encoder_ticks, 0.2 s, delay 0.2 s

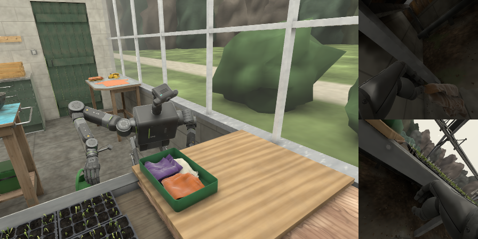R joints 78 128 -77 143 -2 -19 101, 436 -424 668, 40 -2 -91, 91 -4 40, 19, tips 15 30 124, 21 64 126, 4 63 125, -12 64 122, -28 66 110. L joints -32 27 -8 137 -45 -50 78, 291 295 402, 19 9 -98, -88 -43 -21, 0, tips 15 -34 124, 22 -48 125, 4 -46 125, -12 -47 122, -28 -49 109. Torso joints 14. Base. Camera 1496 -322 1379, -88 32 -36, 36 93 -4
2940,3500,1175,3678,2021,1830,3202,19,15,30,124,21,64,126,4,63,125,-12,64,122,-28,66,110,1688,2355,1956,3607,1537,1478,2934,0,15,-34,124,22,-48,125,4,-46,125,-12,-47,122,-28,-49,109,14,0,0,2048

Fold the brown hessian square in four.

2914,3447,1162,3659,2034,1797,3170,19,15,30,124,21,64,125,4,64,125,-13,64,122,-28,66,110,1715,2345,1934,3525,1534,1497,2947,0,17,-50,118,20,-38,120,5,-43,123,-12,-48,122,-28,-50,109,37,0,0,2048
